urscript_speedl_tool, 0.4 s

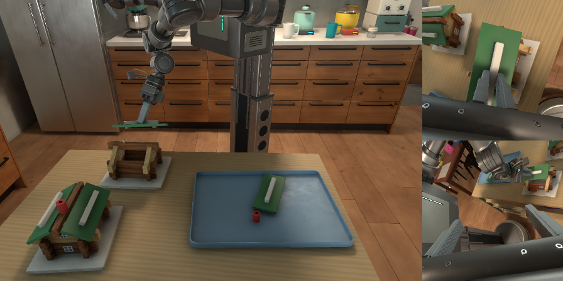R -328 118 1239, 59 59 -55, -81 38 -45, 110. L -251 443 905, -37 82 -44, -3 47 88, 13. Base. Camera 639, -1 51 86, 100 2 0

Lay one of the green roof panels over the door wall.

speedl(in_tool([0.000, 0.000, 0.000, 0.00, 0.00, 0.00]), a=5) # right
rq_move(0) # right
speedl(in_tool([0.006, 0.075, 0.102, 0.01, 0.10, 0.21]), a=5) # left
rq_move(255) # left
set_base([0.000, 0.000, 0.000])
